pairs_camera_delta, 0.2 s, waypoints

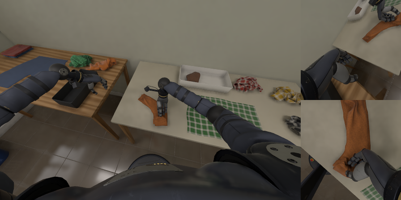R 68 98 690, 3 100 3, -2 -2 100, 21, tips 15 29 124, 21 64 125, 4 65 125, -13 65 122, -28 67 109. L -320 -65 646, 1 58 82, -72 57 -40, 50, tips 15 -14 125, 21 -79 125, 4 -79 125, -13 -80 122, -27 -82 109. Base. Head -8 55. Camera 1468, 0 -57 -82

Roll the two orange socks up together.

R: position x=+0 y=-2 z=+1 grip=-1 thumb thumb_x=+0 thumb_y=+0 thumb_z=+0 index index_x=+0 index_y=+0 index_z=+0 middle middle_x=+0 middle_y=+1 middle_z=+0 ring ring_x=+0 ring_y=+0 ring_z=+0 little little_x=+0 little_y=+0 little_z=+0 | L: thumb thumb_x=+0 thumb_y=+0 thumb_z=+0 index index_x=+0 index_y=+0 index_z=+0 middle middle_x=+0 middle_y=+0 middle_z=+0 ring ring_x=+0 ring_y=+0 ring_z=+0 little little_x=+0 little_y=+0 little_z=+0 | base forward=+0 left=+0 turn_left=+0.0
